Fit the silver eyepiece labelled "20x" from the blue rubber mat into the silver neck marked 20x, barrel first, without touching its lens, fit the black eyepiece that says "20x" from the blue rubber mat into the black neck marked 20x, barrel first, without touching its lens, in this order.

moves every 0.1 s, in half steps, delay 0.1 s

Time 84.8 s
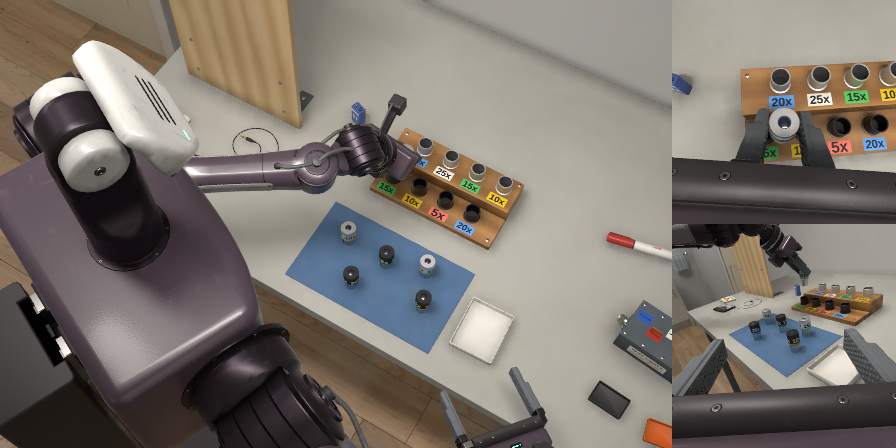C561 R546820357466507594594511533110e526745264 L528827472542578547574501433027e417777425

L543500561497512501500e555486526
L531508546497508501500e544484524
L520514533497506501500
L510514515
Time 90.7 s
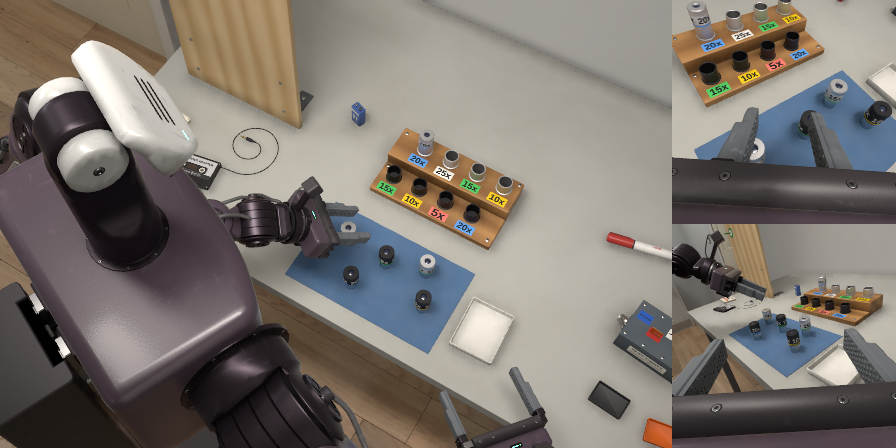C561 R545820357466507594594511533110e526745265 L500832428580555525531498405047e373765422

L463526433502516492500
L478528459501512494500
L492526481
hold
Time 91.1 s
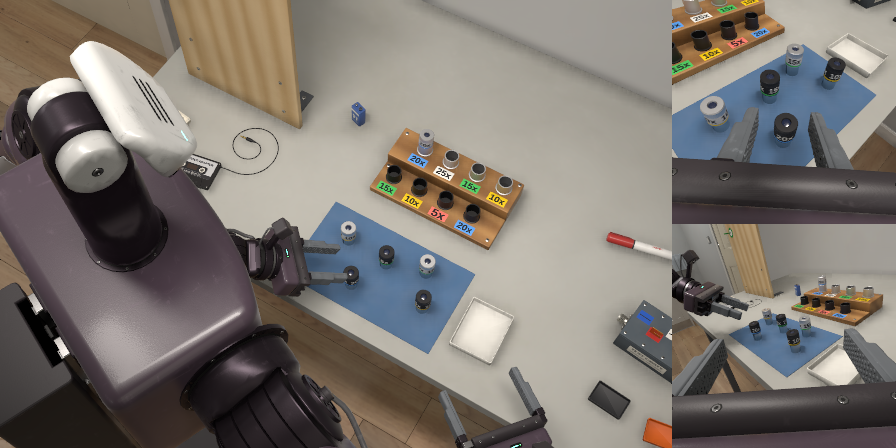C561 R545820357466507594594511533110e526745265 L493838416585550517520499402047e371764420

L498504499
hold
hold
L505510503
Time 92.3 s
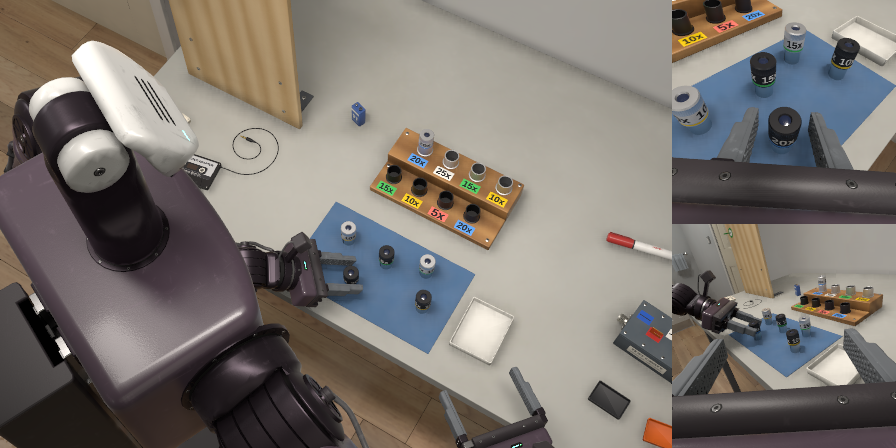C561 R545820357466507594594511533110e526745265 L500849417585550517520500402047e380771417

L497500501501500498460
L497500501501500498460
L500498500500500500460
hold
L497500501500500500464
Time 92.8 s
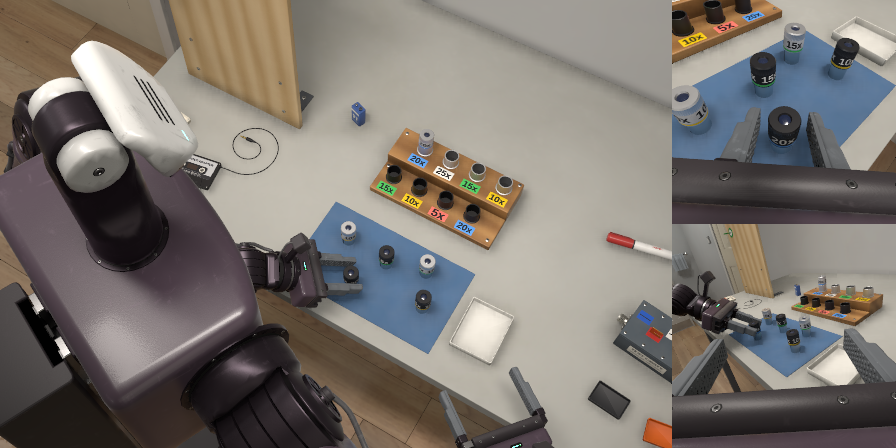C561 R546820357466507594594511533110e526745265 L500848417585550517520500402029e380771417

hold
hold
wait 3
L497488501
L497470501
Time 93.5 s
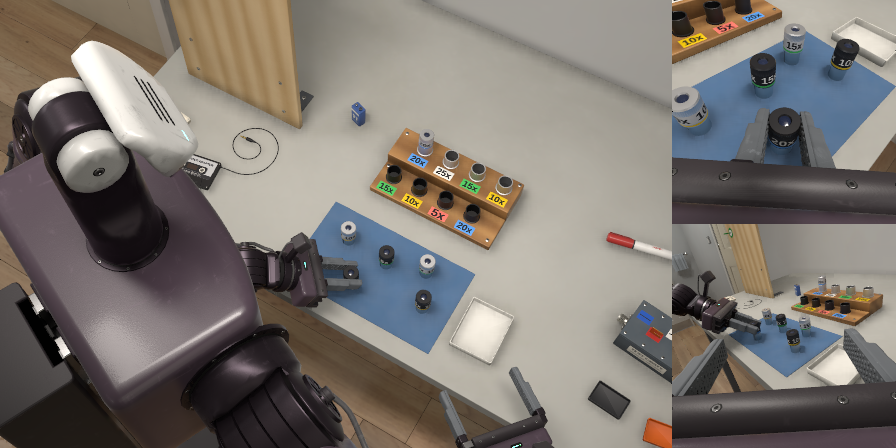C561 R546820357466507594594511533110e526745265 L500848417585550517520500402027e380770418

L502442504
L511424509
L538432523499498502500e504498512
L566452537498496503500
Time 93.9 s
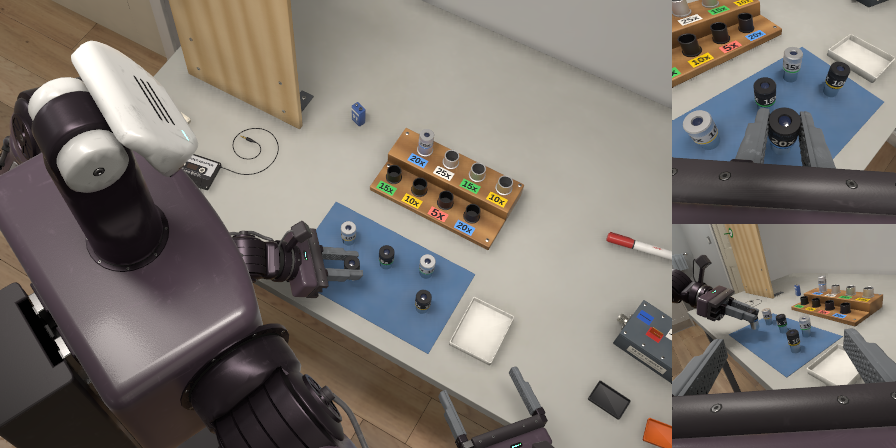C561 R545820357466507594594511533110e526745265 L502836418585551517520500402027e378768421

L583474548498494503500
L587492552500494504500
L589498553500494504500
L587498552498494503500e588518525
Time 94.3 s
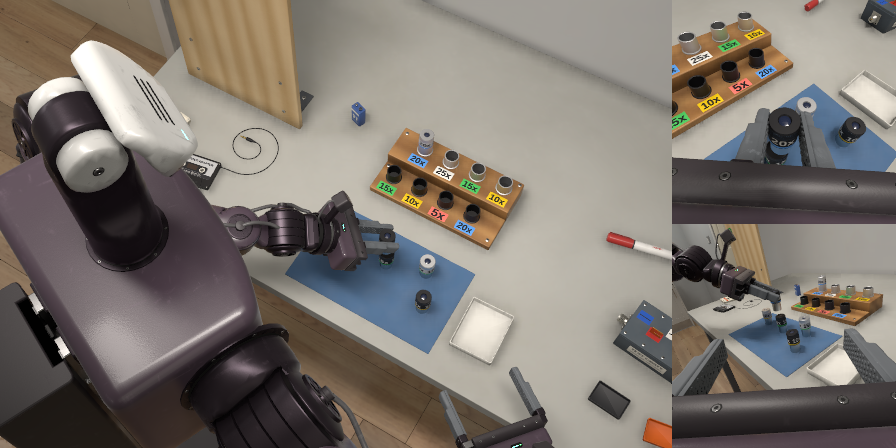C561 R546820357466507594594511533110e526745265 L521831429582553521524500403027e393774423

L586496551498494503500e591512527
L585498553499494506500e592510513
L586498551499494506500
L584498550498494503500
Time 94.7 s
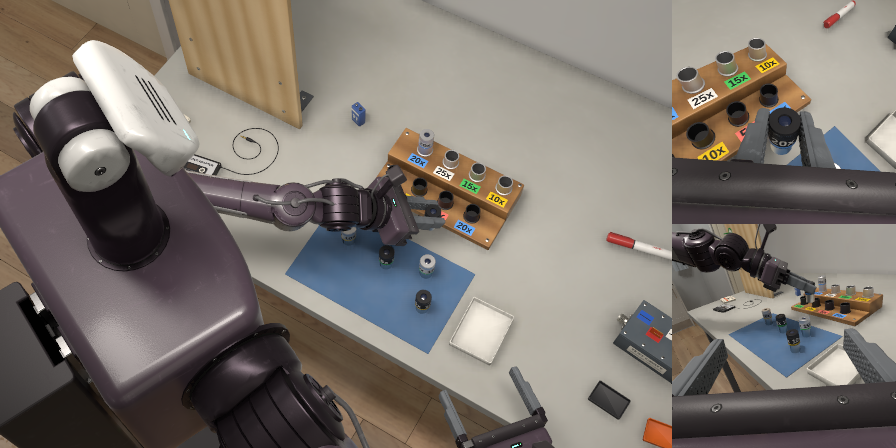C561 R545820357466507594594511533110e526745264 L542832440579557524529500404027e413776426

L569500541498494503500
L551506531
L530520520500498500500
L514532511500498500500
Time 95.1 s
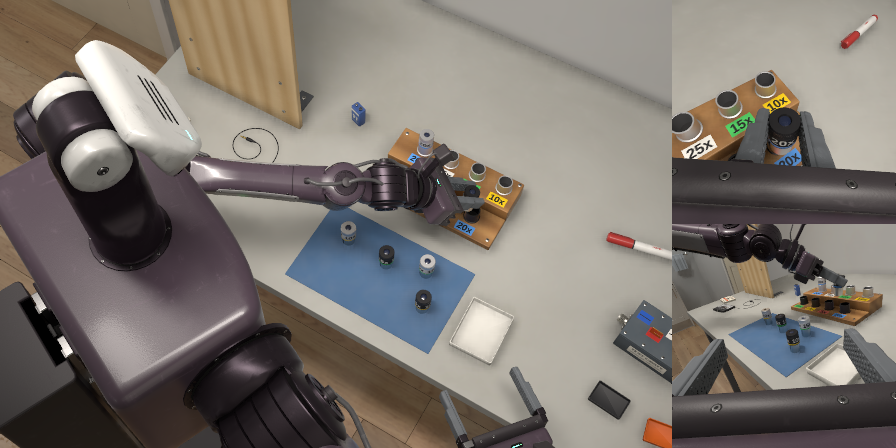C561 R546820357466507594594511533110e526745264 L556833449577559526532500405027e428775427

L504528505
L499516502
hold
L496500500
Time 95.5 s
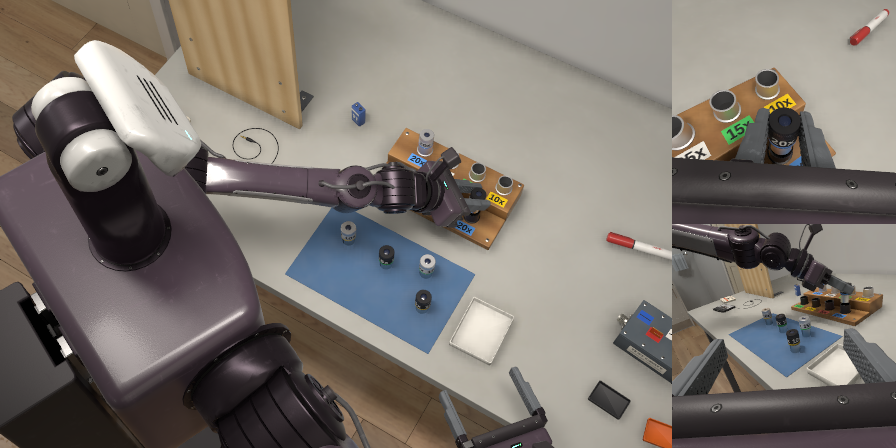C561 R546820357466507594594511533110e526745264 L558839450576559527533500406027e431774426

hold
hold
L497500501
L496502500
L497502498e506496506
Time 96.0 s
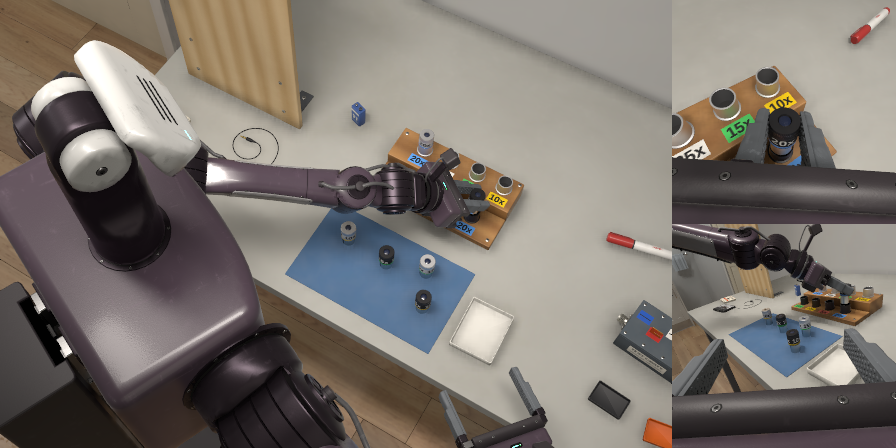C561 R546820357466507594594511533110e526745264 L558839450576559527533500406027e431774426

L498504499501500498500e508494510
L499502502502500497500
L499500502501500494500
L496500500503500490500
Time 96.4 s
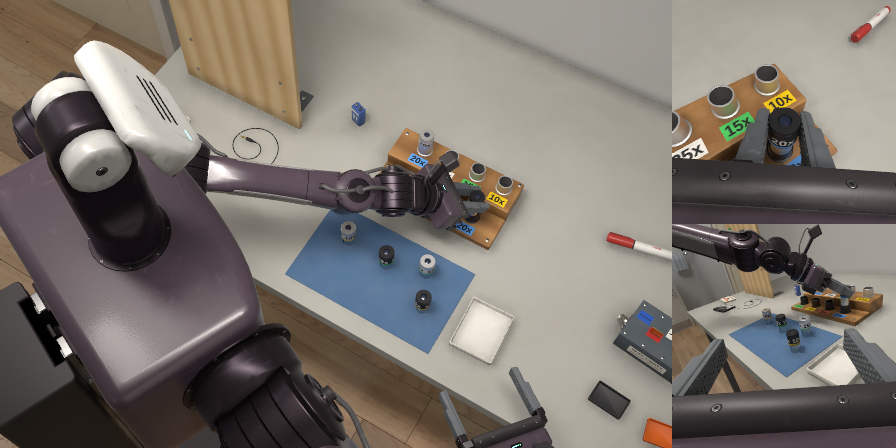C561 R546820357466507594594511533110e526745264 L558840450577557527533500406027e431774427

L494500499504500489500
L494502499503500490500
L494504499502500492500
hold
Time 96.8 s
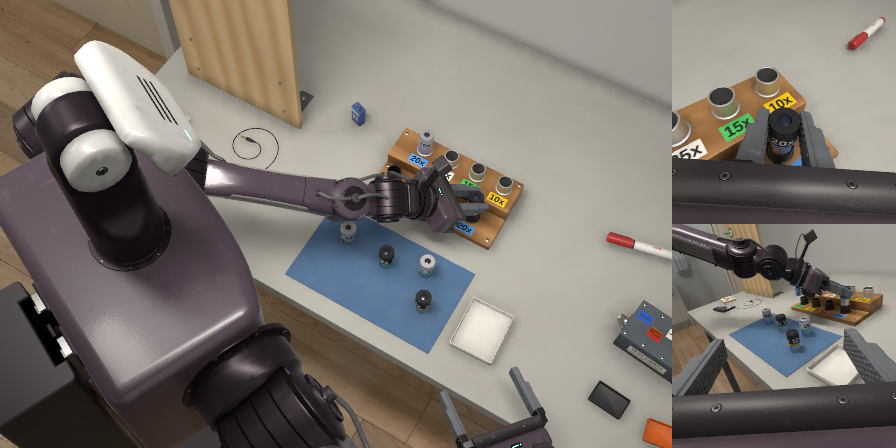C561 R546820357466507594594511533110e526745264 L557840449581551528533500406027e431775426

hold
hold
hold
hold
L496504500
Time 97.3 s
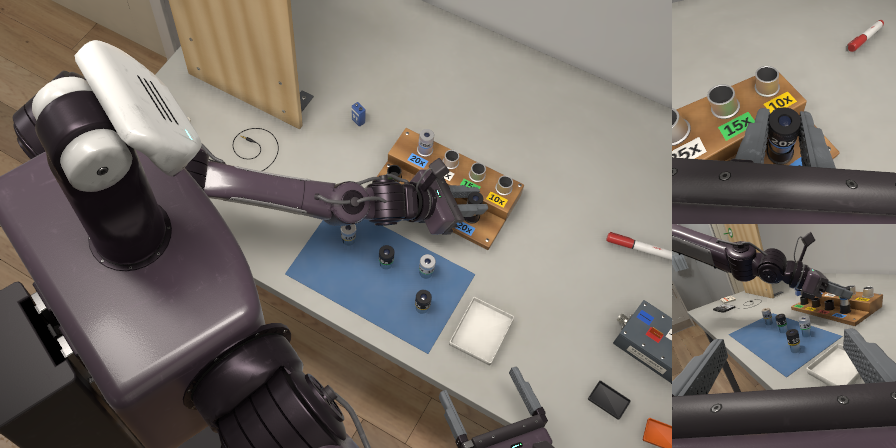C561 R546820357466507594594511533110e526745264 L557841449582550529533500406027e431775426

L496512500
L496516500
L496516500
L496512500
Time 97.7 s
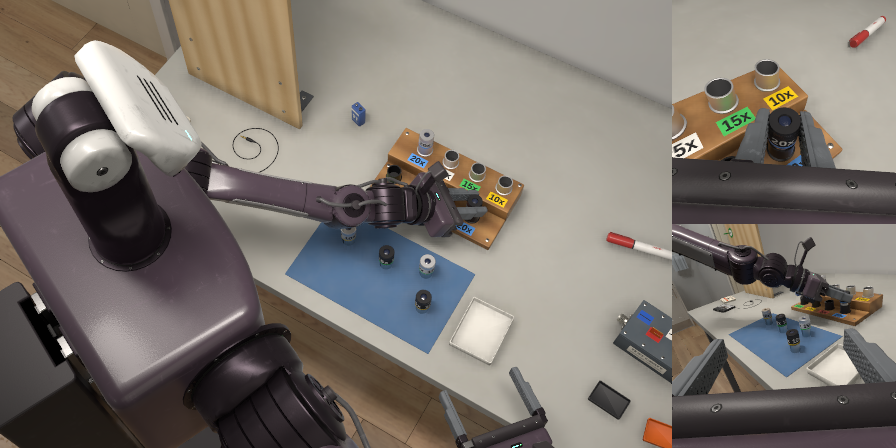C561 R546820357466507594594511533110e526745264 L557844449582549529533500406027e432775425

L496510500
hold
hold
hold
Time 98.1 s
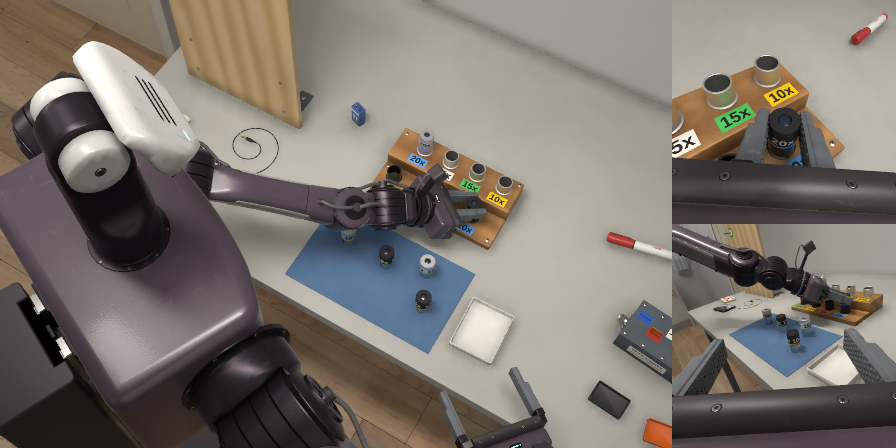C561 R545820357466507594594511533110e526745264 L557845449582549529533500406027e433774424

L496502500499500502520
hold
L496500500
hold
hold
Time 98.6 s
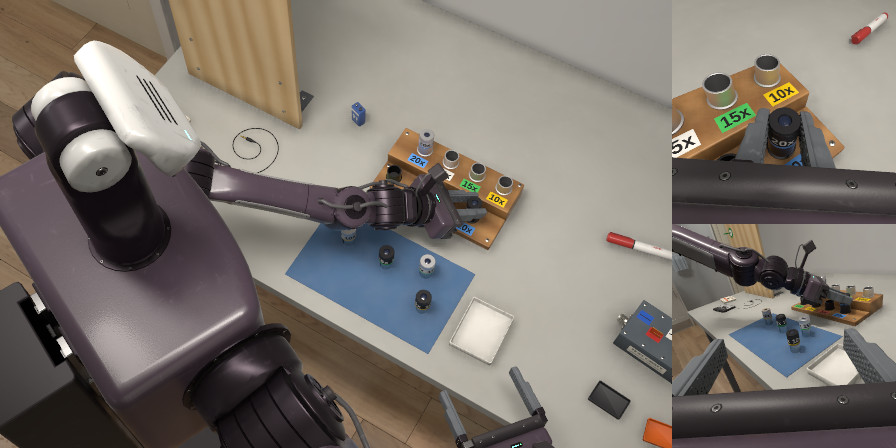C561 R546820357466507594594511533110e526745264 L557845449582550529533500406032e433775424

hold
hold
hold
hold
L492490498
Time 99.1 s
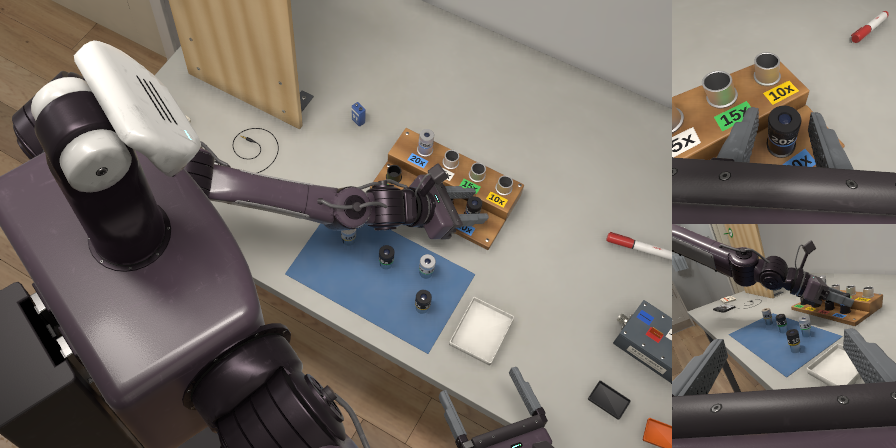C561 R546820357466507594594511533110e526745264 L557845449582550529533500406047e433774424

L484478495
L472462492
L462448489501500498523
L454442484
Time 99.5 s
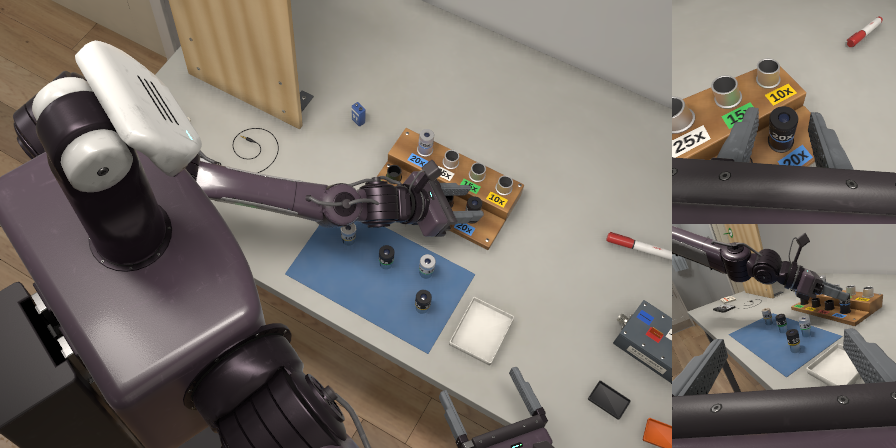C561 R546820357466507594594511533110e526745264 L552838448582550529533500406047e423775427

L450438482e434500512
L443434482e430496512
L440436480e429490513
L441440481e438486514
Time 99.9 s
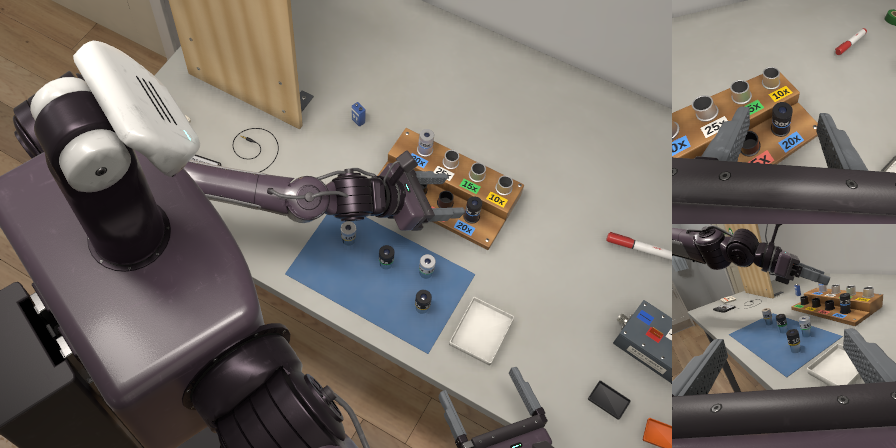C561 R545820357466507594594511533110e526745264 L540824443582550529533500406070e407774430

L449448484e449486511
L464464490e465490507
L478478494
L489490498
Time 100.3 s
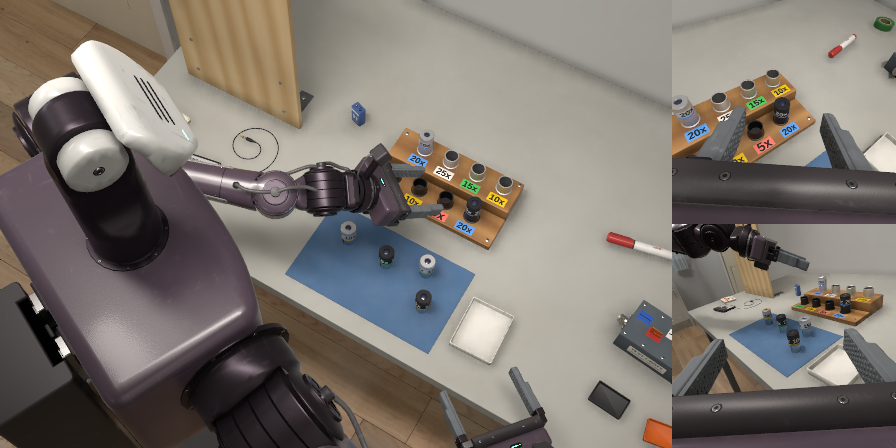C561 R545820357466507594594511533110e526745264 L532815441582550529533501406070e398772432

L496496500
hold
hold
hold
